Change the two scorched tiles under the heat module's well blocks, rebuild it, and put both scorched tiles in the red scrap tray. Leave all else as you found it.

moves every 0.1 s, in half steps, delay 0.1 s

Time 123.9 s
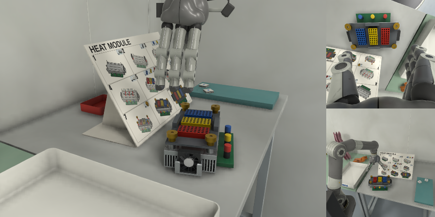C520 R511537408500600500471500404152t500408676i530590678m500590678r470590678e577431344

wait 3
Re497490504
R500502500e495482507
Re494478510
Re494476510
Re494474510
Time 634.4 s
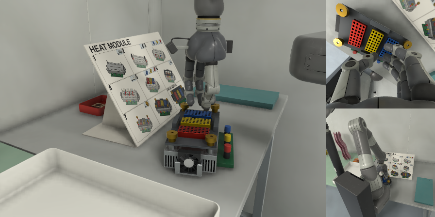C520 R527558424499600500463500593013t500481676i530518678m500517678r470517678e559402390

R532500542500404500500
R531498540500406500500
R531500538502412499500e516496541
R522508529502434499500e505502531
R513516518500458500500e494508528
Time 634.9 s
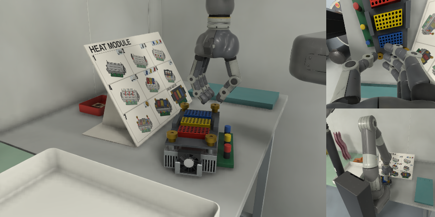C520 R536558435500600500405500532013t500481676i530518678m500517678r470517678e564400403

R506512508500478500500e493506517
Re497502504
hold
hold
hold
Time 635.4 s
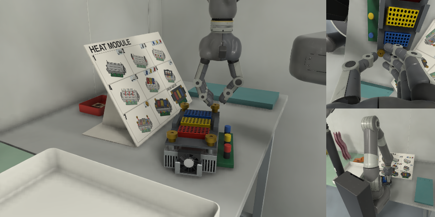C520 R537560436500600500402500518013t500481676i530518678m500517678r470517678e563401405

hold
hold
R498510501
R496518502
R496518502
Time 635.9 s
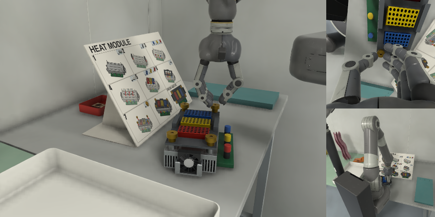C520 R536562436500600500402500518013t500481676i530518678m500517678r470517678e561402406

R498514501
R500510500m500501500
hold
Rm500501501
hold
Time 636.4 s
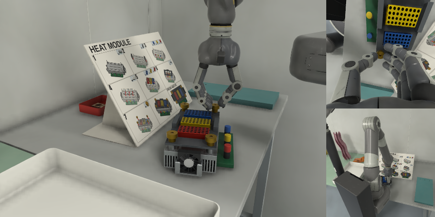C520 R536563436500600500402500518014t500480676i530518678m500517677r470517678e560403407

R498508501500506500500
R498508501499546498500
R500508500499588498500
R499508498500606500500
R499506498501610502500t500500501
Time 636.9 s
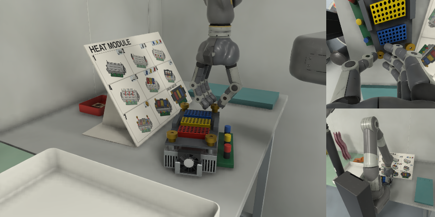C520 R536563436500600500425500566014t500480676i530518678m500518678r470517678e557404403

R498508501500612500500m500501501
R497508499500612500500e469518460
R497506499500610500500
R498506501500610500500t500499501m500500501
R498508501500610500500m500499501
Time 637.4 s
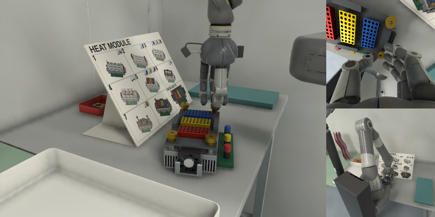C520 R536564436500600499520501598016t500480676i530518678m500519678r470517678e551407392

R498506501502610499500
R498506501502610499500m500497500e464530446
R498506501500610500500
R498506501500612500500m500496499
R498506501502612499500
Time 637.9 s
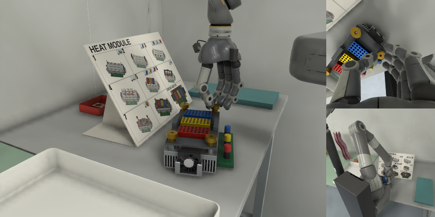C520 R536564436500600499595500531017t500480676i530518678m500520679r470517678e543415379

R498506501502610499500m500495499
R498506501500610500500t500501500
R498504501500610500500m500494498
R498504501500610500500
R497506499500610500500
